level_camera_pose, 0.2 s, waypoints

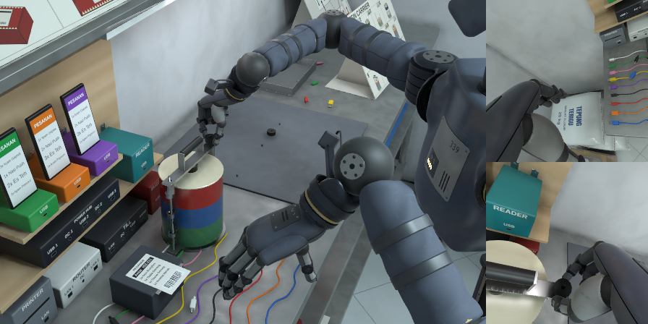R -64 745 1207, -6 99 -12, -69 5 72, 14, tips 17 27 125, 16 65 125, 7 45 62, -10 42 56, -22 41 51. L 48 599 597, 0 100 0, 100 0 8, 96, tips 15 12 123, 21 -106 124, 4 -106 125, -13 -107 122, -28 -104 102. Base. Camera 973, 1 56 83, 100 -2 0
R484686552494599488431505572014t500500500i500500500m500500500r500500500l500500500 L512650399500600500600500508096t500500500i500500500m500500500r500500500l500500500 B500500500

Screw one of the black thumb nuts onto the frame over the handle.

R484686552494599488408499538018t500497499i500504500m500499501l501499501
